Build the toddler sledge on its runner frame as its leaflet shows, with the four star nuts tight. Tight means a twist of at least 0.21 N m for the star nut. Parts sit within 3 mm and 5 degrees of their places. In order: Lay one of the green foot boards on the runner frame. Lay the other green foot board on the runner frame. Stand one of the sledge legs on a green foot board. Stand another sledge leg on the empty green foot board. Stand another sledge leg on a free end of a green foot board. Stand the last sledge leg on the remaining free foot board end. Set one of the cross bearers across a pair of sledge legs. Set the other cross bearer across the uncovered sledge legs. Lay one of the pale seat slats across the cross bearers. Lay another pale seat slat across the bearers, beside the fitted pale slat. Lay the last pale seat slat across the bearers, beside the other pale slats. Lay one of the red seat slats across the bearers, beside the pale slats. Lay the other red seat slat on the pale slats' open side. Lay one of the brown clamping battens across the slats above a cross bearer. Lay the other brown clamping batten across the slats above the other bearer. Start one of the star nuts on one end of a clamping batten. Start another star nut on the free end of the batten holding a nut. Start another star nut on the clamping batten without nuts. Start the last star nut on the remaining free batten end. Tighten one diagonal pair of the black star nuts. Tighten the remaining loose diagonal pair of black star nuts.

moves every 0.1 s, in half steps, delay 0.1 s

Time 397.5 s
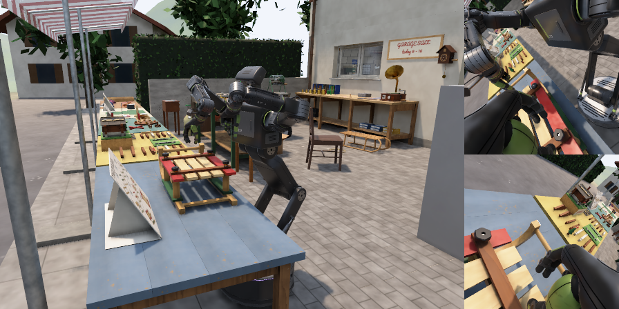C515 R448590665501600500421500562041t515519624i524575625m506575626r490540566l478540559e451518719 L503568603500600500529500404041t515481624i524425625m506425625r490459566l479461560e575540596

R461496479499464502500 L482496517500464500500
R461496479499464502500 L482498517500464500500e518496505
R461498479500464500500 L481500518500464500500e518496505
R461498479500466500500 L483512518500466500500e518502502
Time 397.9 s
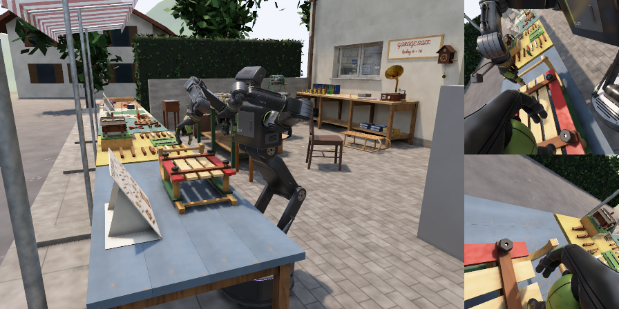C515 R439590660500600500408500538041t515519624i524575625m506575626r490540566l478540559e448519722 L499568607501600500553500415041t515481624i524425625m506425625r490459566l479461560e579540597

R459498478499466502500 L483526515500466500500
R460498476499464502500 L484550513500470500500
R462498478499464502500 L488570511500476500500
R461498479499464502500e486508515 L493580510499484502500
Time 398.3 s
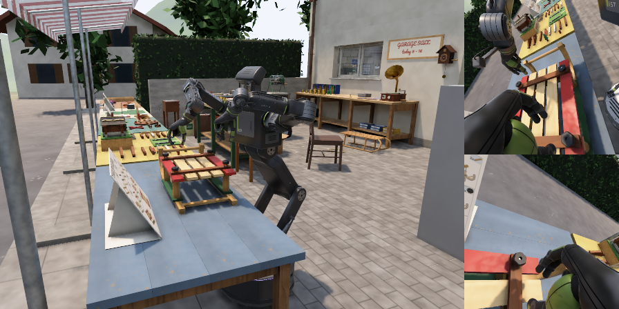C515 R431590654500600501401500513041t515519624i524575625m506575626r490540566l478540559e444521725 L496577609501600500572499430041t515481624i524425625m506425625r490459566l479461560e583542597

R461496479500466500500e486510515 L497580508499490502500
R461496479498466499500e484512513 L499564504
R463498480497466501500 L501540503500494500500
R467504485499472502500 L501518503500472500500
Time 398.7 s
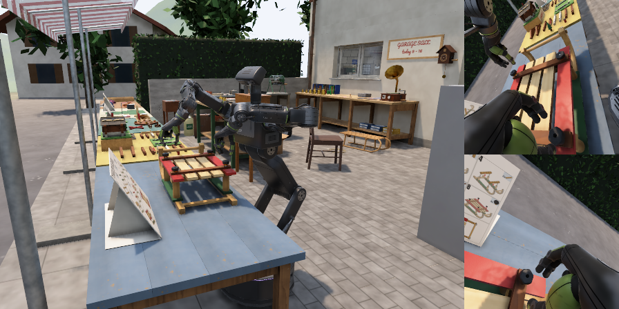C515 R422590649501600500401501486041t515519624i524575625m506575626r490540566l478540559e441524728 L495592610500600500576500435041t515481624i524425625m506425625r490459566l479461560e586548596

R476510489499478502500 L501504503500446500500
R487516494499486502500 L503496502500428500500e542500513
R497520498498494499500 L502496504500420500500
R499516502500482500500 L499496504500416500500
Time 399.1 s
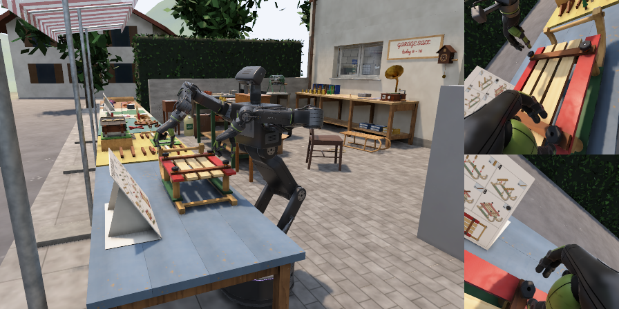C515 R418594646500600500404500472041t515519624i524575625m506575626r490540566l478540559e438527729 L495594610500600500596500472041t515481624i524425625m506425625r490459566l479461560e592549598

R498506503500460500500 L499498504501414498500
R498502503500442500500e475512546 L499498504501414498500e485490497
R499500504498428499500 L498498503501412498500e468488491
R501498503500418500500 L498498503500410500500
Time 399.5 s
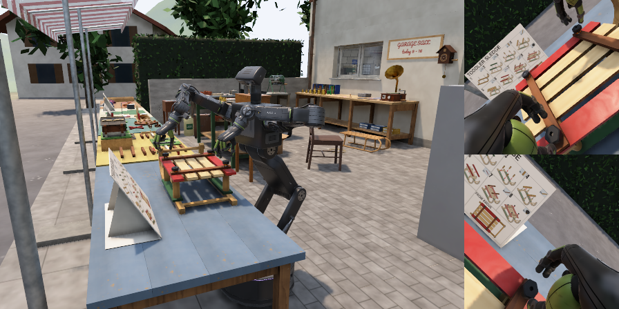C515 R417595646500600501418500443041t515519624i524575625m506575626r490540566l478540559e434530735 L495594610500600501594499534041t515481624i524425625m506425625r490459566l479461560e593548599

R501498503500416500500 L499498504498412499500
R501498503500418500500 L499498504499414497500
R501498503500418500500 L501498503501414498500e411446504
R501498503500418500500e478572505 L501498503501414498500
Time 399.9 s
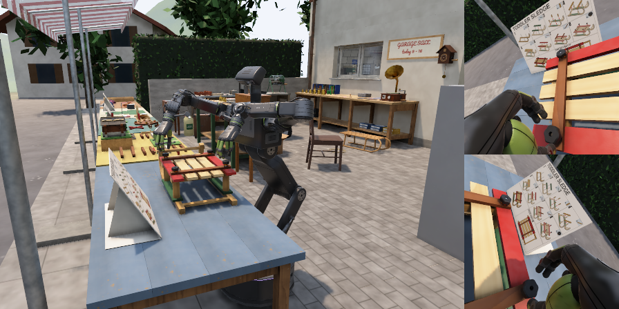C515 R418595646500600501466501406041t515519624i524575625m506575626r490540566l478540559e428538745 L495594610500600500554500584041t515481624i524425625m506425625r490459566l479461560e580540597

R501498503499416502500e482586488 L501498503499436497500
R499500504500414500500 L501498503499470497500
R503498502498430499500
R504496501497464501500
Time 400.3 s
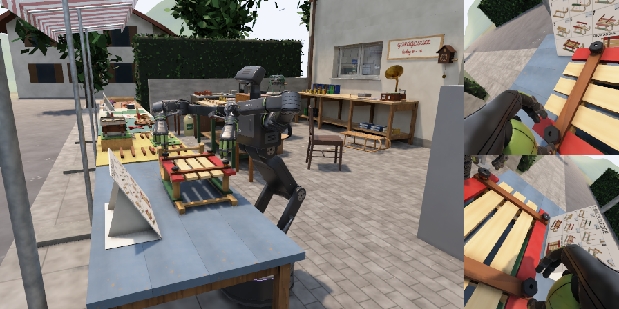C515 R417595646501600500526500404041t515519624i524575625m506575626r490540566l478540559e425553742 L495593610500600500520500598041t515481624i524425625m506425625r490459566l479461560e567533598

L503498502
hold
hold
R501506503500506500500 L501506503500504500500
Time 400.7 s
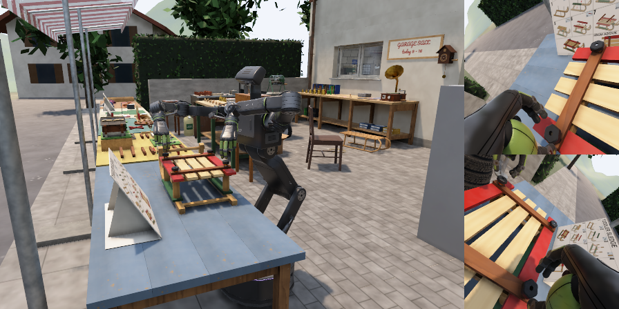C515 R417595646500600499535499406041t515519624i524575625m506575626r490540566l478540559e425555740 L495593610500600500520500598041t515481624i524425625m506425625r490459566l479461560e567533598

R501512503500510500500 L502514501500510500500
R502518504500514500500 L504518501500514500500
R502520504500514500500 L504520501500512500500
R503524502500508500500 L503524502500508500500
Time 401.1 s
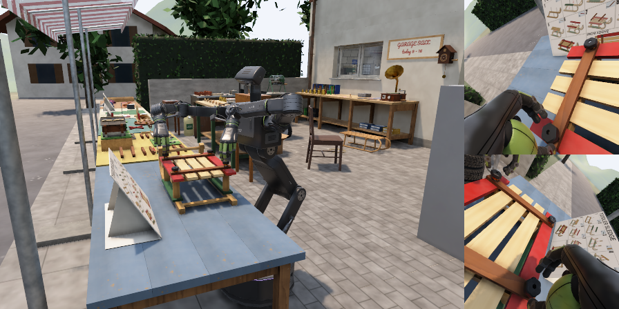C515 R418598646500600500528500404041t515519624i524575625m506575626r490540566l478540559e424556742 L495597610500600500527500596041t515481624i524425625m506425625r490459566l479461560e569535598

R501526503 L501526503
R501516503 L499516502
R501504503
hold
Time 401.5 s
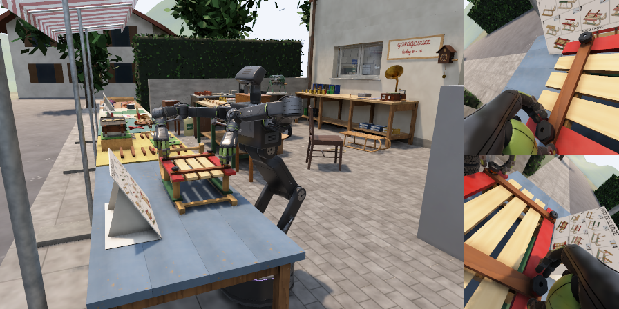C515 R418603646500600500526500403041t515519624i524575625m506575626r490540566l478540559e424558743 L495601610500600500530500596041t515481624i524425625m506425625r490459566l479461560e569537597

hold
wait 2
L502498501
hold
hold
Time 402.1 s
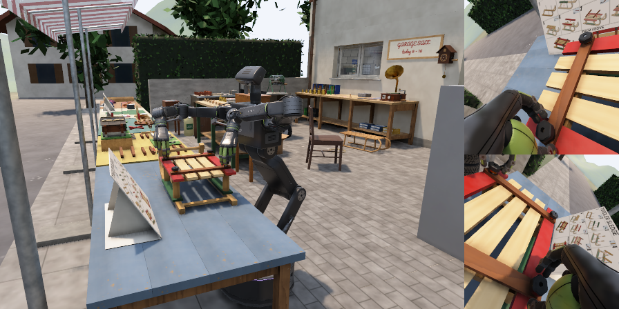C515 R418603646500600500526500403041t515519624i524575625m506575626r490540566l478540559e424558743 L495601610500600500529500596041t515481624i524425625m506425625r490459566l479461560e569537597

hold
R501498503500502500500t500505500i500495500m500495500 L501496503t500495500i500505500m500504500
L501496503500502500500
R501498503500502500500i500495500m500495500 Lt500495500i500505500m500504500
R501496503500504500500t500504500i500495500m500494500 L501498503499504502500t500496500i500505500m500504500
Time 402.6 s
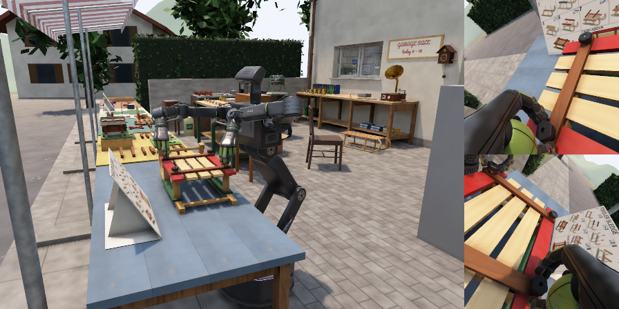C515 R418603646500600500525500403033t515523624i524570625m506571626r490540566l478540559e424558743 L495601610500600500530499595033t515477624i524430625m506428625r490459566l479461560e569537597

Rt500504500i500495500m500495500 Lt500496500i500505500m500504500
R501498503500502500500t500504500i499500500m500494500 L501498503500502500500t500499500i500506500m500504500
R501498503500502500500t501506499i499496499m500496498 L501498503500502500500t500501500i500500499m500504501
R501498503500506500500t502520494i498489497m500490495r500500497l501500498 L502498504500508500500t501486497i499507498m500505499r500500499l500499499
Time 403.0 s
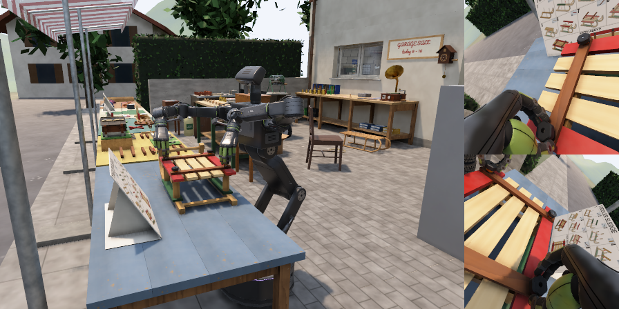C515 R418603646500600500523500403028t515525625i524568626m506567626r490540566l478540559e424558743 L495601610500600500532500595029t515476625i524433626m506432625r490459566l479461560e570538597

R502498504500528500500t503527491i498485496m500487494 L501498506500528500500t503471491i498514496m500510496r500500497l501500497
R502498504500552500500i499487496r500500497l501501497e501464517 L501498506500552500500t504462484i497520494m500516492l501500497
R502498504499568502500t503526491i498486496m499487495r500500497 L502498504499570502500t503469488i498517495m500514494r500500497l501499497e574534501
R502498504499576502500i498486496r500500497l500500498 L501498503499580502500t503469488i498519494m500515494r500500497l501500497
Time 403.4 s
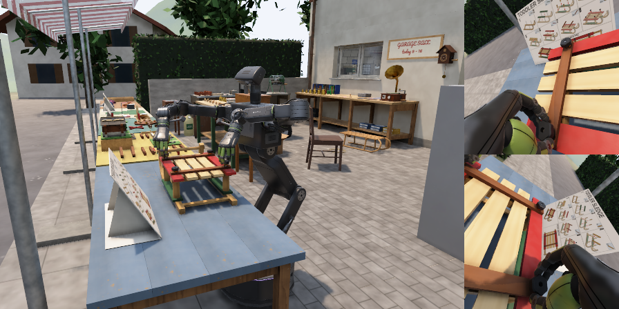C515 R418603646500600501496501400025t514527624i524567625m507566625r490540563l479540556e424554745 L495601610501600500556499583024t515472624i524433626m506433625r490459563l479461557e576541596

R502498504498580499500t504531488i498483494m499484493r500500497l500500498e507472490 L501498503499584502500l500500498
R501498503498582499500t505534486i498481494m500482492r500500497l500500498e504506476 L501498503499586502500i497518494r500500497l500500498
R501498503498584499500t505535485i497480493m500481492l500501498 L501498503499586502500t502472490i497516495m500513495l500500498
R501498503500582500500r500501497l500501498 L501498503499584502500t503469487i496518494m499515493r500499497l500499498
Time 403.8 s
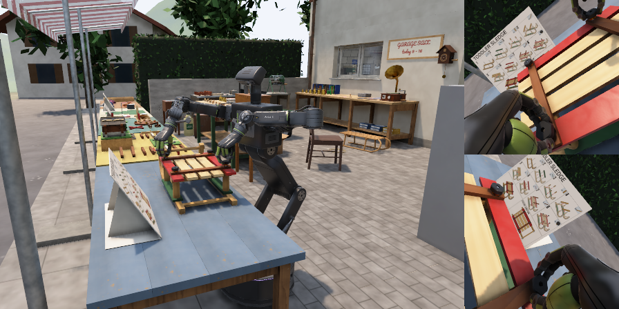C515 R418603646500600500441500419024t514527624i525566625m507566625r490540559l479540554e425548744 L495601610501600500594499534024t515472624i525434625m506433625r490460560l479461554e591549597

R502498501500578500500l500501498 L501498503499582502500t504465485i496519493m499517492l500499498
R502498501500578500500t506535485l500501498 L501498503499582502500t504464484i496520493m499518492
R501498503500582500500r500501499 L499498502499584502500r499499499l500499499e476512489
R501498503500584500500 L499498502499586502500i498521493l500499499e461520484
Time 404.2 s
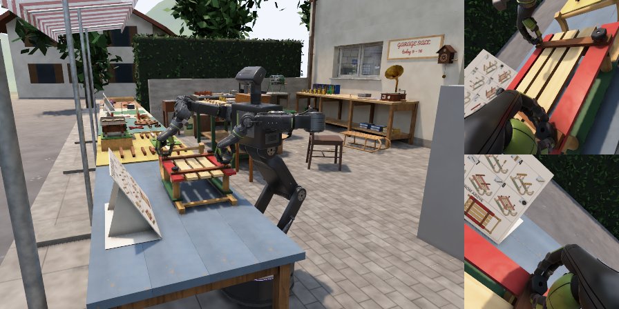C515 R418603646500600499406500466024t514527624i524566625m507566625r490541557l478542551e428547734 L495601610501600500597499474024t516472624i523433626m505434625r490459557l479460552e594553598

R501498503500590500500e542496418 L501498503499594502500
R501498503500598500500r499501499 L501498503499602502500m501516493r500499499
R499498502500602500500 L499498504499606502500
R501498503501602498500 L499498504499606502500
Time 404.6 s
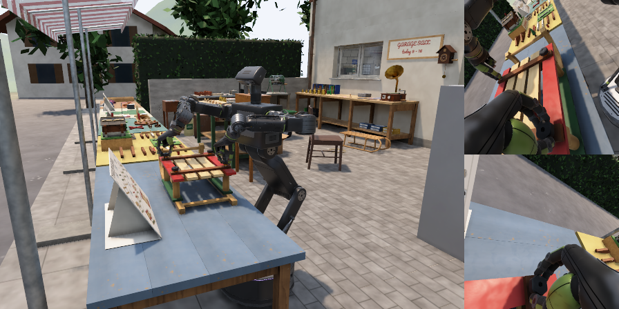C515 R418603646500600499406500533024t514527624i524566625m507565625r490542556l478542551e436546718 L495601610500600500556500417023t517472624i525434626m505434625r490458556l478459551e583555594

R502498504501576498500 L499498504500578500500e425494494
R502498504500536500500 L499498504500536500500
Lt501465484m500517492
Rt507536484i498482494r500501500
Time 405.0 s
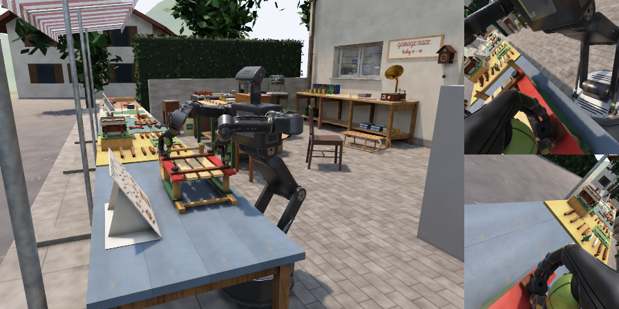C515 R418603646499600500429499570024t514527624i524566625m507566625r490542556l478542551e445551705 L495601610500600501514501401023t517472624i526434626m506434625r490457556l478459551e569555593

Rt506532488i498484495m499484494 Lt501466486i495519493m500516493
Rt503516496i499492498m499492497 Lt500483495i498509497m500508497
R501496503498498499500t499500500i499500500m500499500r500499500 L502498504498498499500t501500500i501500500m499500500
Rt499497500i499502500m500502500 L502498504498496499500t501502500i501498500m500498500
